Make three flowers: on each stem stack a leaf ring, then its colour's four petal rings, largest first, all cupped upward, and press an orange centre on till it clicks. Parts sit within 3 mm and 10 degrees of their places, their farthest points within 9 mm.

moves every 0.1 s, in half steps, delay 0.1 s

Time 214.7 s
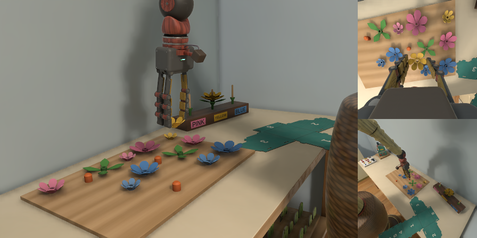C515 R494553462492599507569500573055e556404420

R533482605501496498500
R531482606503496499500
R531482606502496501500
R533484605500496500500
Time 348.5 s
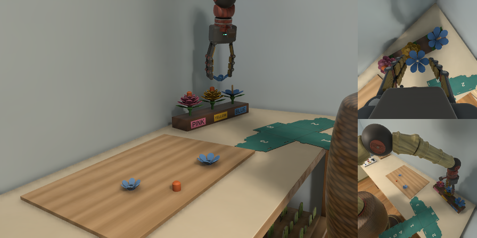C515 R537541570494598519596500529069e578426469

R545506589504486500500
R539506574502488501500
R532506559502488501500
R522504539503490499500
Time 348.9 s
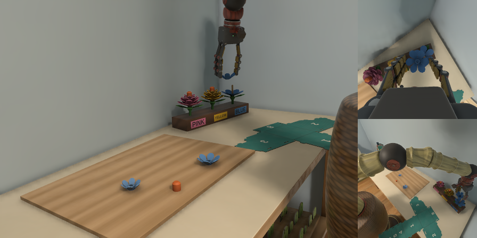C515 R547543590492598518592501539069e582440481

R513502523503492499500
hold
hold
R500496496
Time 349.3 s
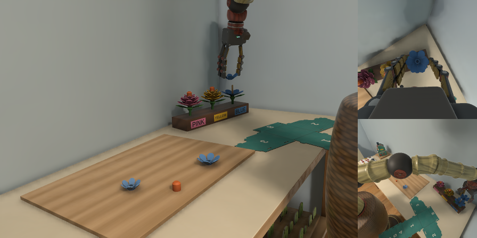C515 R550544597491598518590500544069e584447486

hold
hold
hold
R498496495
hold
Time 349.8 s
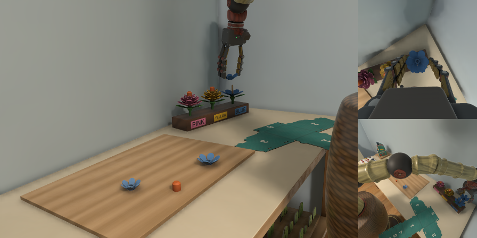C515 R551544597491598518590500544069e584447486

R499494493
hold
hold
hold
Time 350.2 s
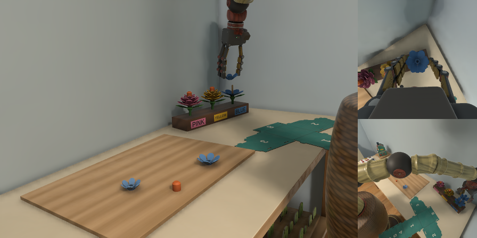C515 R550544596491598518590500544069e584446485

R503498490
R507502483
R509502480
R508504477
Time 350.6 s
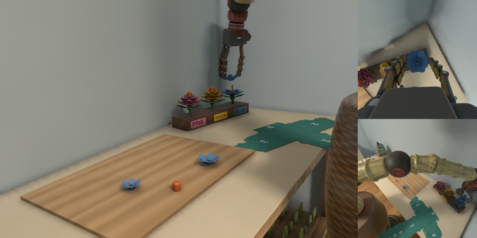C515 R551545594491598518590500544069e584445485

R506506481
R506508485
R502506492
R499508497
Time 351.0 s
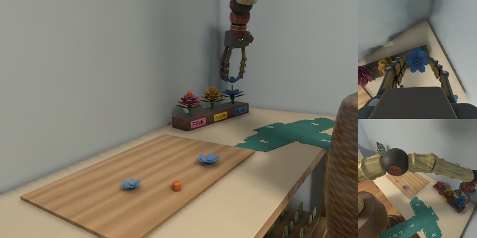C515 R552547591491598519590500544069e585442483

R497506501
R500504500
R499506497
R500510496
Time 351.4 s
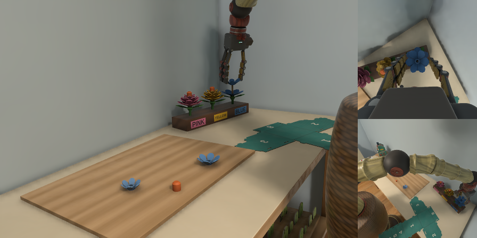C515 R552549592491598518590500544069e585444484

R500516496
R502520496
R502524496
R500522496
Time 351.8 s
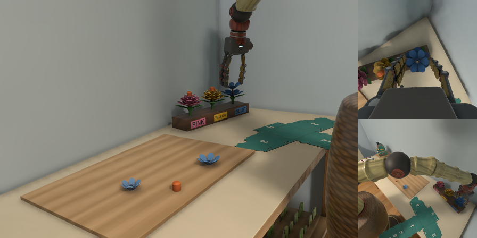C515 R552554592491598518590500544069e585446484

R499514497
R499506497502500501516
R499504497
R500504496
